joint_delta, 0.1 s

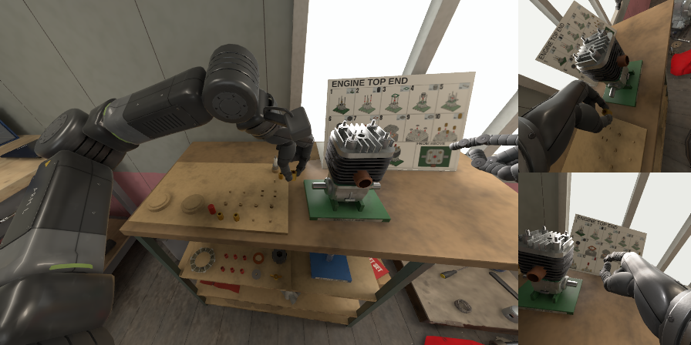R joints -18 117 38 122 -104 24 -110, 528 -192 179, 29 48 -82, 92 9 38, 0, tips 33 78 94, 29 110 121, 5 40 64, -10 38 59, -22 37 55. L joints 121 48 -80 119 89 -78 45, 455 108 162, 0 0 -100, -86 50 0, 2, tips 15 -35 124, 16 -59 125, 7 -45 63, -10 -42 56, -22 -42 51. Torso joints 170. Base. Head 25 30. Camera 168 38 410, 68 37 -64, 41 -91 -8

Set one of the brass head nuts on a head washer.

R502499500500503501498500t500501500i500500500m500500500r500499500l500500500 L554419483446483438631499t501486495i502514495m500500500r500500500l500500500 B500500500
